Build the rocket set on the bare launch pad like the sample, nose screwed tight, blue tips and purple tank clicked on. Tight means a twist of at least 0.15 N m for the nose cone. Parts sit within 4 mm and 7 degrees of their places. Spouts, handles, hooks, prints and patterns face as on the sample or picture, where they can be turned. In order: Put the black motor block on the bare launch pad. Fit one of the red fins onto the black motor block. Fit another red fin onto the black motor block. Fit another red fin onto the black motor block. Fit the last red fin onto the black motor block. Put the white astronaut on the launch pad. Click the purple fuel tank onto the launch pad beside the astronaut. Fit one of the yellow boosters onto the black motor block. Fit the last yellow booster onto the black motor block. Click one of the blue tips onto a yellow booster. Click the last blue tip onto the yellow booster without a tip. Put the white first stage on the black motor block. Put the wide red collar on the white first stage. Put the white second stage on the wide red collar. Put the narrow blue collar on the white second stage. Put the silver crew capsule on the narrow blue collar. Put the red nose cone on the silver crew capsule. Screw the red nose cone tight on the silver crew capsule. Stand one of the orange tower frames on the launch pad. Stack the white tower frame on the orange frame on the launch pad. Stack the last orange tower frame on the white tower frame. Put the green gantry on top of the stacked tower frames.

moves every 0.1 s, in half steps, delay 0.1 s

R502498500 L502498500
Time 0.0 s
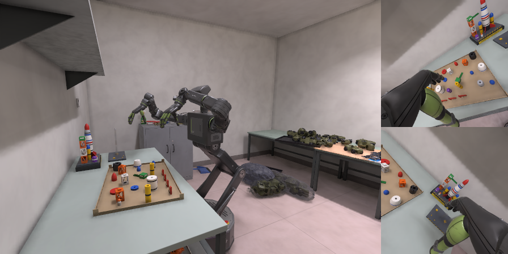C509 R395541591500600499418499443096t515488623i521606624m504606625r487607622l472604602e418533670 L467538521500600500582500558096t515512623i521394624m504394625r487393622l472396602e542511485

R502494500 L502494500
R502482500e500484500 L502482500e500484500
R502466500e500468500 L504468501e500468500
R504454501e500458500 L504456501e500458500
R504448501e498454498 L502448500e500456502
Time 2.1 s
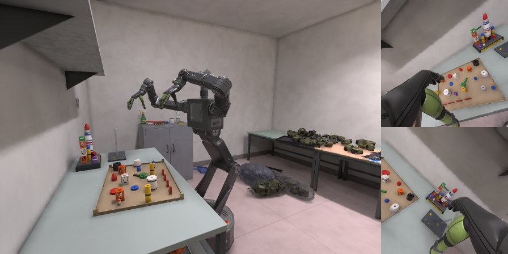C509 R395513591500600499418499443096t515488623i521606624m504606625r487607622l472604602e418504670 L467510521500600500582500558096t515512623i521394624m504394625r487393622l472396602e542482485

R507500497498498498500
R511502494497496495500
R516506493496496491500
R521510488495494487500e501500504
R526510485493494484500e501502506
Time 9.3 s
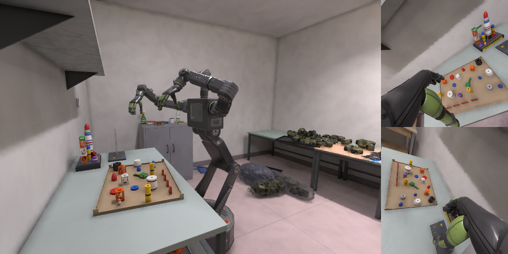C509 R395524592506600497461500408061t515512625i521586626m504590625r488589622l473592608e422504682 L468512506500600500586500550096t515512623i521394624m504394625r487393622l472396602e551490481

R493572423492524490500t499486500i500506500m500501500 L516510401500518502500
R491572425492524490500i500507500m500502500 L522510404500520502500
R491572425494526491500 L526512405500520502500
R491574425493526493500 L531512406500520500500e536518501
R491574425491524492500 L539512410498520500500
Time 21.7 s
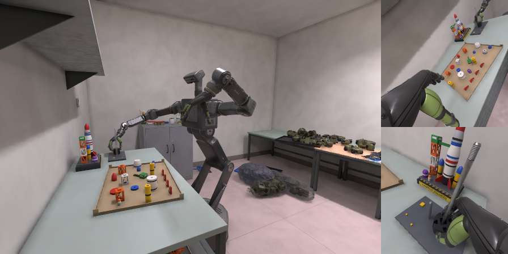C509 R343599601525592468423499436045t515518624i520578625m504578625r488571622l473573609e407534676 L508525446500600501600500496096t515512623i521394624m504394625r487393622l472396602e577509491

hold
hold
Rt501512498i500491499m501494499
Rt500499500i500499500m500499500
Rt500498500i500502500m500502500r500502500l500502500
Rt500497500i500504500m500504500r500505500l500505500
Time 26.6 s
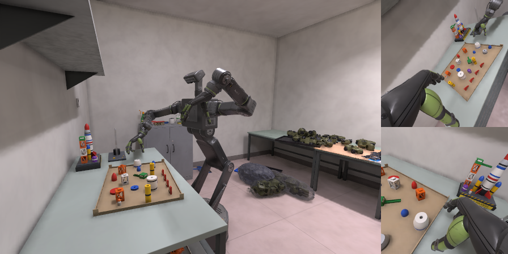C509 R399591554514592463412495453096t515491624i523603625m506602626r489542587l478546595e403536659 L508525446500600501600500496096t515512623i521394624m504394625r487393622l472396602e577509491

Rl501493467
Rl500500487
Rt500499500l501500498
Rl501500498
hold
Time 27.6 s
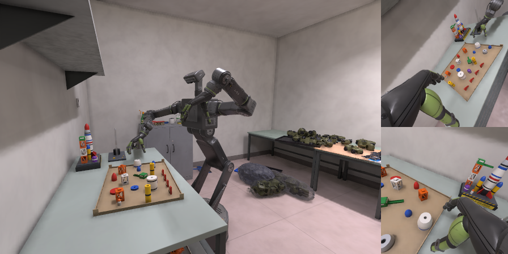C509 R405590550514592463411495454079t515499624i523591625m506595625r490540566l479539560e403537653 L508525446500600501600500496096t515512623i521394624m504394625r487393622l472396602e577509491

R580492439500508502500t500510500i500488500m500487500e510522410
R583492435500508502500t500511500i500488500m500488500e518522402
R585492434500508502500t500512500i500488500m500488500e527522397
R585490434500508502500t500511500i500488500m500488500e536518395
R585492436500508502500t500510500i500488500m500488500e546516395
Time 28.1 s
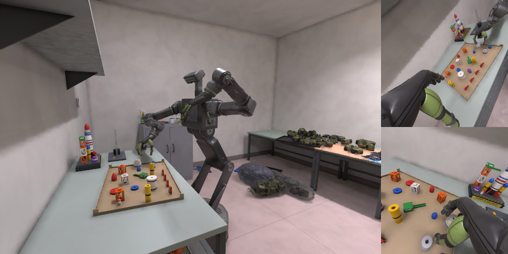C509 R425589533510592462408494461046t515515624i524575625m506577625r490540566l479539560e407541632 L508525445500600501600500496096t515512623i521394624m504394625r487393622l472396602e577509491

R585492434500508502500t500510500i500495500m500488500e554514397
R585496436500508502500t500510500i500495500m500495500e563512401
R582500437500508502500t500503500i500499500m500499500e569514410
R570512445500508502500t501514496i499489497m500493497r500500498l500500499e569512424
R558526457t500503500i500498500m500498500r500500499e561514443
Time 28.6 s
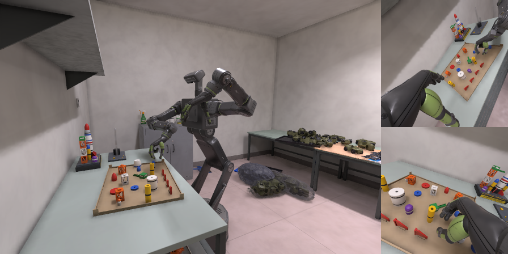C509 R448589514505592462406492468023t515527624i523565625m506566625r490540566l479539560e422545605 L508525445500600501600500496096t515512623i521394624m504394625r487393622l472396602e578509491

R538528473498504500500t501513496i499494498m500494498r500500499
R519524488498502500500t499497501i501504501m500502501r500500501l501500500e531524486
R507512497m500502501e519518496
Rt499493502
R500498502t500497501
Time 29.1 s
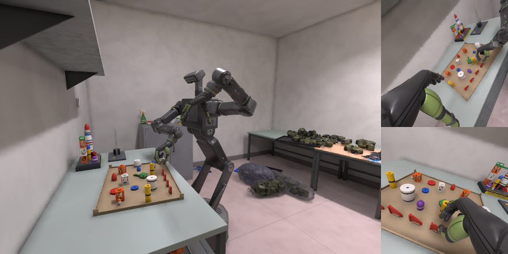C509 R455595508504592462405492470016t515532623i524563625m506563625r490540566l479539559e433550597 L508525446500600501600500496096t515512623i521394624m504394625r487393622l472396602e577509491

hold
R502500502
R502504502
R499510504
R499524504
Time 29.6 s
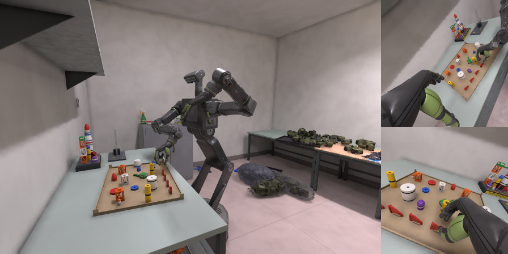C509 R455596508504592462405492470018t515530624i524563625m506563625r490540566l479539559e433551597 L508525446500600501600500496096t515512623i521394624m504394625r487393622l472396602e578509491

R500536502e516526503
R502538502e521536508
R501536504
R500524502
R500512502
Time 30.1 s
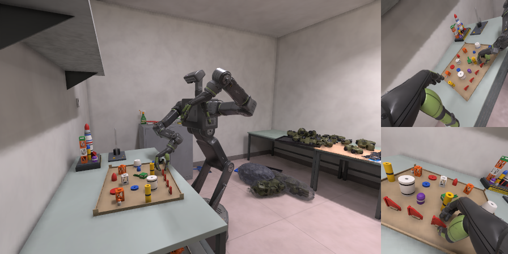C509 R454606508504592462405492470018t515530624i524563625m506563625r490540566l479539559e436558599 L508525446500600501600500496096t515512623i521394624m504394625r487393622l472396602e577509491

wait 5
R499498504
hold
hold
hold
Rt500505500i500496500m500496500
hold
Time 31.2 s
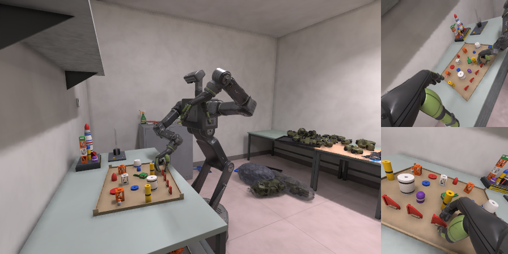C509 R454607508504592462405492470018t515530624i524563625m506563625r490540566l479539559e437558599 L508525446500600501600500496096t515512623i521394624m504394625r487393622l472396602e577509491

Rt500505500i500496500m500495500
R502496502500502500500t500504500i500496500m500495500
Rt500504500i500496500m500495500
Rt500504500i500495500m500495500
Rt500504500i500495500m500495500
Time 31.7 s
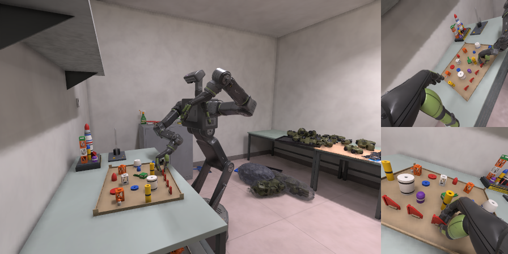C509 R455607508504592462405492471004t515537624i524557625m506556625r490540566l479539559e437558599 L508525446500600501600500496096t515512623i521394624m504394625r487393622l472396602e577509491

Rt500499500i500495500m500500499
Rt501510496i498496498m499495497
Rt503529486i496488494m498486492r500500498l500501498
Rt507544473i495481489m498479487r500500497l500500497
Rt508546469i495477487m500477485r500500497
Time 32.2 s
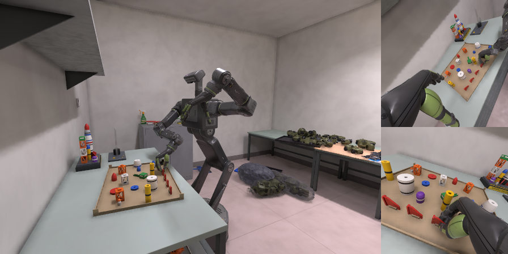C509 R454607508504592462405492471000t515540624i523553625m504553625r490540565l479539559e437558599 L508525446500600501600500496096t515512623i521394624m504394625r487393622l472396602e577509491

R501496504t508544470r500500497l501500498
R499486504r500500497l501501498
R494474507500498500500r500500497l501501498
R482460517500496500500i495476486r500500497l500500498
R466452528500494500500
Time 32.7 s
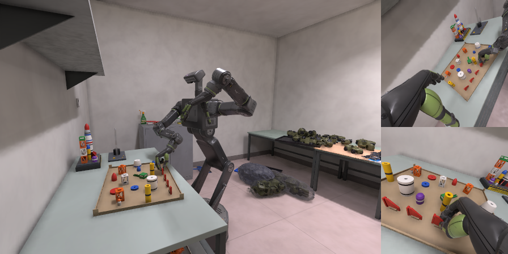C509 R454604508504592462405492470000t516542623i523554625m506553625r490540560l479540555e436557599 L508525446500600501600500496096t515512623i521394624m504394625r487393622l472396602e577509491

R449450541500492500500r500501497l500500498e441474539
R434448552500490500500e430470555
R427450559500488500500e429468569
R424454562500486500500t506543471r499501499l500501499e433468578
R422456562500486500500e440466584
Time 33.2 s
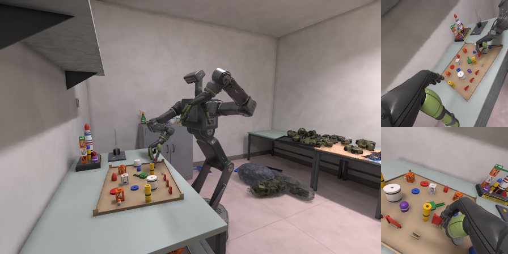C509 R439591520507592462408492463000t516542623i523554625m506553625r490541557l479540552e419550613 L508525446500600501600500496096t515512623i521394624m504394625r487393622l472396602e577509491

R420456563500486500500e447462589
R422456564500486500500r500502499l500501499e455460591
R420456563500486500500e463458592
R422458562500486500500e471456592
R420454561500486500500
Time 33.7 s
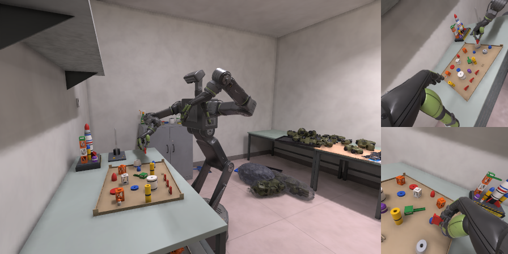C509 R418579537512592464414491450000t516542623i523554625m506553625r490543556l478542551e405540639 L508525446500600501600500496096t515512623i521394624m504394625r487393622l472396602e578509491

R422456564500486500500
R420456563500486500500
R420456563500486500500
R420456563500486500500
R422456564500486500500e507460565
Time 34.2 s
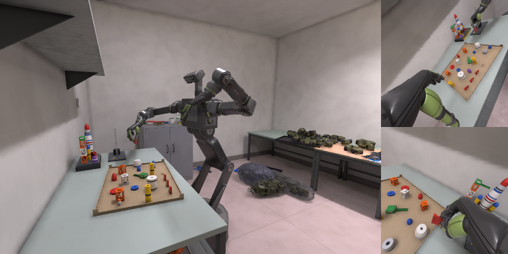C509 R396567554517592465421491439000t516542623i523554625m506553625r490543556l478542551e402529663 L508525446500600501600500496096t515512623i521394624m504394625r487393622l472396602e578509491

R422456564500486500500
R422456564500486500500
R422456562500486500500
R422456562500486500500t505542471
R422456562500486500500
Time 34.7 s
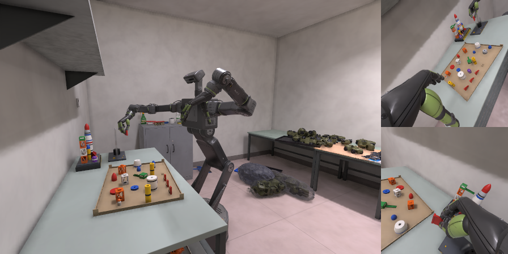C509 R374555572521592468430491429000t516542623i523554625m506553625r490543556l478542551e405521677 L508525446500600501600500496096t515512623i521394624m504394625r487393622l472396602e577509491

R422458564500486500500
R424458562500486500500
R431462555500486502500
R444468546500488502500
R460476535500492500500
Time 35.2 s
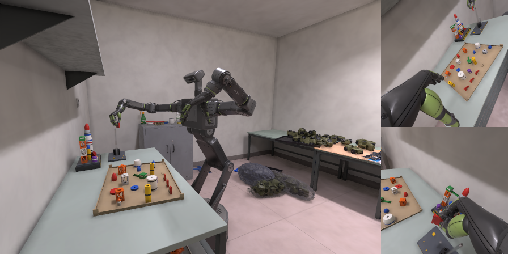C509 R352543589525592470440491420000t515542623i523554625m506553625r490543556l478542551e404518676 L508525446500600501600500496096t515512623i521394624m504394625r487393622l472396602e577509491

R475484521
R490490510502498500500
R499496504
hold
hold
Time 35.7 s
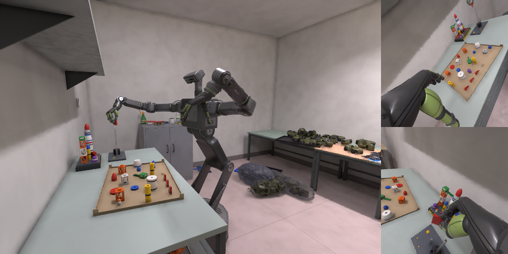C509 R347540593526592472443491418000t515542623i523554625m506553625r490543556l478542551e403517673 L508525446500600501600500496096t515512623i521394624m504394625r487393622l472396602e578509491

R502498502
Rt505542472
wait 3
B499497502
B496488507
B492475514
R500500512 B488462521
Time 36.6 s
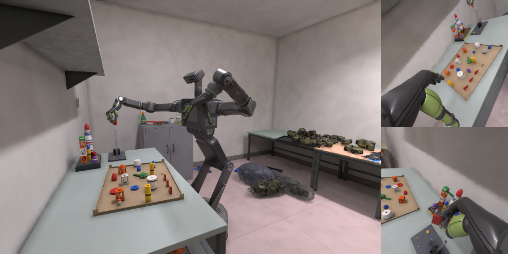C509 R347540593527592473444492417000t515542623i523554625m506553625r490543556l478542551e402517674 L510526447500600501600500497096t515512623i521394624m504394625r487393622l472396602e578509493

L496488518 B486453527
B484446531
B483443532
B483445532
Rt504542472 B485449530
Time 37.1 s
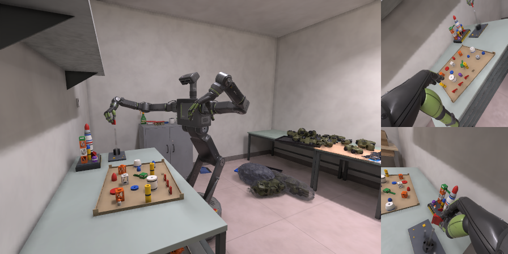C509 R338540603530592475453491412000t515542623i523554625m506553625r490543556l478542551e386518688 L516524477500600500600500508096t515512623i521394624m504394625r487393622l472396602e580509525

B487455526
B490465521
B493477514
B497490506
R507496493500500502500
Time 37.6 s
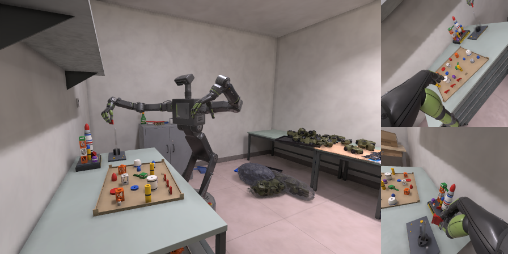C509 R332541608532592478461491408000t515542623i523554625m506553625r490543556l478542551e371517696 L519524496500600500599500516096t515512623i521394624m504394625r487393622l472396602e579509553

hold
hold
hold
hold
hold
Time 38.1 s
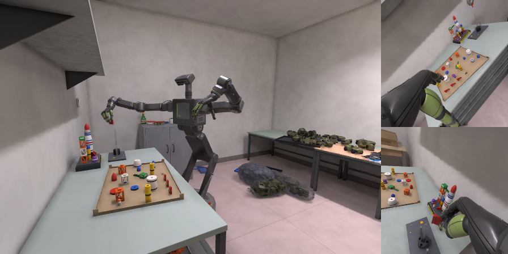C509 R333540606531592478461491408000t515542623i523554625m506553625r490543556l478542551e371518696 L520525494500600501599500516096t515512623i521394624m504394625r487393622l472396602e579509553

hold
Rt504541473
hold
hold
R502508502
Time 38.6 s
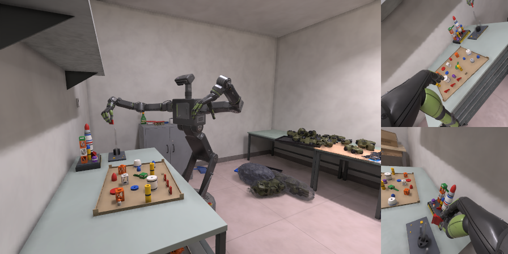C509 R332540606531592477461491408000t515542623i523554625m506553625r490543556l478542551e371518697 L520525495500600501599500516096t515512623i521394624m504394625r487393622l472396602e579509553

R501522504
R500546502498498500500
R500568500
R502588498498498502500
R502600500498498502500
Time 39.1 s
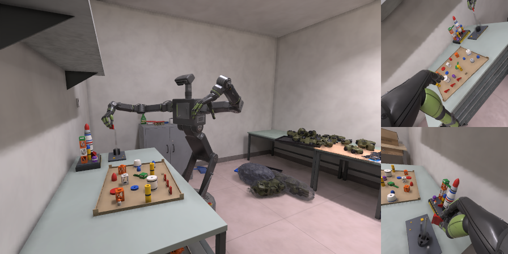C509 R332556606531592477462490408000t515542623i523554625m506553625r490543556l478542551e372524698 L520525495500600501599500516096t515512623i521394624m504394625r487393622l472396602e579509553

R502606500498498502500
R502608498498498502500e506538491
R502598500498498502500
R502582500498498502500
R502562500498498500500
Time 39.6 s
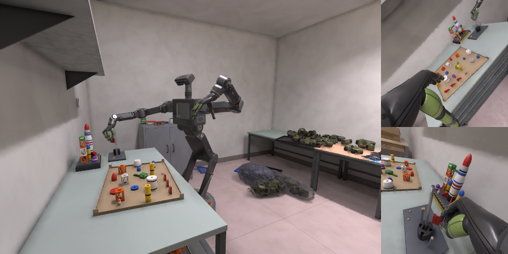C509 R332582605531592476464488407000t515542623i523554625m506553625r490543556l478542551e373533696 L520525495500600501599500516096t515512623i521394624m504394625r487393622l472396602e579509553

R502540500
R502518500
hold
R500498502t503541474i494475486
hold
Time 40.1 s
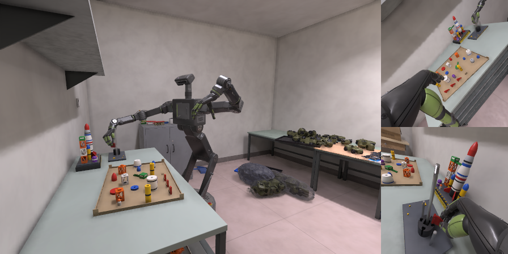C509 R333589605531592476465488407000t515542623i523554625m506553625r490543556l478542551e374538694 L520525495500600501599500516096t515512623i521394624m504394625r487393622l472396602e579509553

hold
R502500502t503541473i494477487
R502504502
R499506504500502500500
R499508504
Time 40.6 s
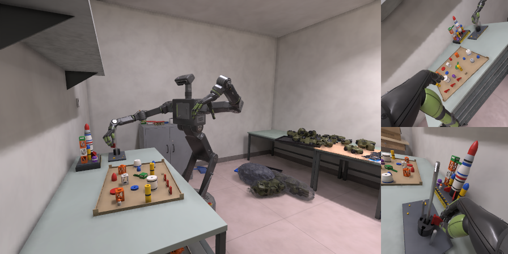C509 R332591605531592476464488408000t514541623i523553625m506553625r490543556l478542551e374539694 L520525495500600501599500516096t515512623i521394624m504394625r487393622l472396602e579509553

R500508502
R502508502
R502508502
R500508502
Ri494476486
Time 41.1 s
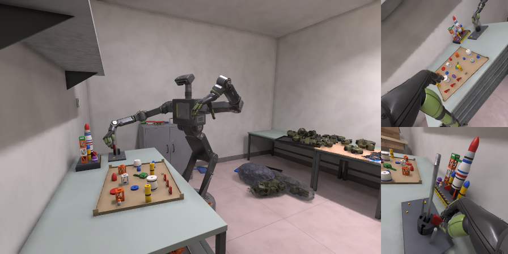C509 R332593605531592476464488408000t514541623i523553625m506553625r490543556l478542551e375540693 L520525495500600501599500516096t515512623i521394624m504394625r487393622l472396602e579509553

R502500502
hold
hold
hold
R500504502
R500512502
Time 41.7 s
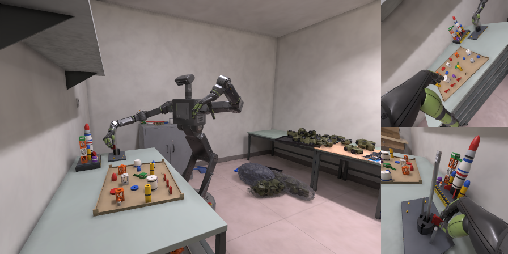C509 R332594605531592476464488408000t514541623i524553625m506554625r490543556l478542551e375540693 L520525495500600501599500516096t515512623i521394624m504394625r487393622l472396602e579509553

R502520502
R502528502
R502528502
R502522502
R502514502
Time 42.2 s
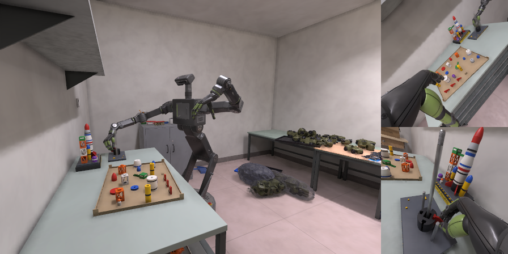C509 R332600605531592476464488408000t514541623i524553625m506553625r490543556l478542551e376543691 L520525495500600501599500516096t515512623i521394624m504394625r487393622l472396602e579509553

hold
R502502502
hold
hold
hold
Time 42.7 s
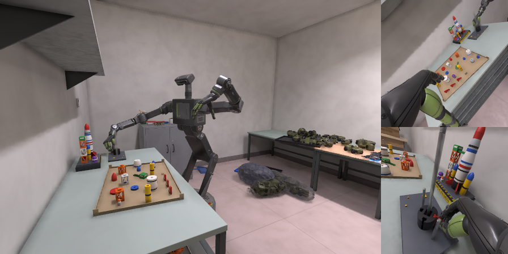C509 R332602605531592476464488408000t514541623i524553625m506553625r490543556l478542551e376545690 L520525495500600501599500516096t515512623i521394624m504394625r487393622l472396602e579509553

Rt501523489i497488494m499487493
Rt500499500i500499500m500499500
Rt500498500i500502500m501502500
Rt500497500i500504500m501504500
R502498502t500495500i500506500m500507500r500499502l500499501
Rt500494500i500507500m500506500r500497503l501497503
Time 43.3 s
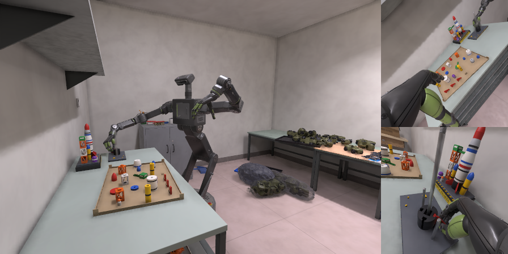C509 R332602605531592476464488408003t515538624i525556625m506556625r490543556l478542551e376544690 L520525495500600501599500516096t515512623i521394624m504394625r487393622l472396602e579509553

R500496502i499504500r500499505l500499504
Ri499501500r500499503l500499503
Rt500500501r500501505l501500505
Rt500500501r500499505
R502490502t500498500i500502500m500502500l501500504
